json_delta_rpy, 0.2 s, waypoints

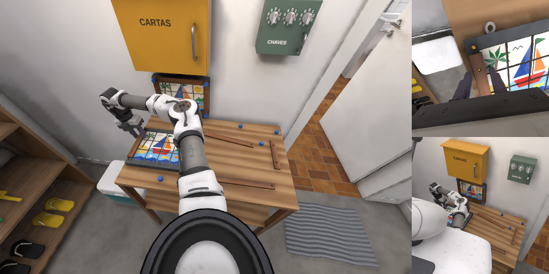R 757 342 43, -2 -19 -98, -12 -97 19, 38. Base. Camera 248 1 630, 65 1 -76, 2 -100 0

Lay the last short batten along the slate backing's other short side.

{"arm": {"position": {"x": 0.0, "y": 0.0, "z": 5.0}}}
